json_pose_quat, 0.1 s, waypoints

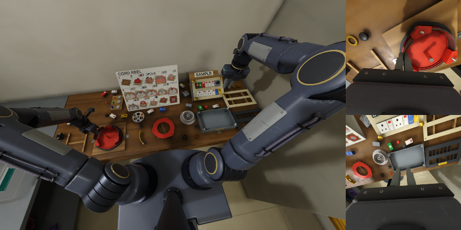R 441 -378 1118, 0 0 -100, -17 -98 0, 16. L 401 444 865, 0 0 -100, -51 -86 0, 3. Base. Camera 39 -10 1588, 49 -8 -87, -16 -99 0
{"right": {"position": [0.441, -0.378, 1.118], "rotation": [0.001, 0.996, -0.088, 0.001], "gripper": 0.016}, "left": {"position": [0.401, 0.444, 0.865], "rotation": [0.000, -0.965, 0.262, 0.003], "gripper": 0.003}, "base": [0.000, 0.000, 0.000]}

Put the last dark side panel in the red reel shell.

{"right": {"rotation": [-0.002, 0.996, -0.088, 0.001]}, "left": {"position": [0.401, 0.443, 0.852], "rotation": [0.001, -0.965, 0.262, 0.002], "gripper": 0.000}}
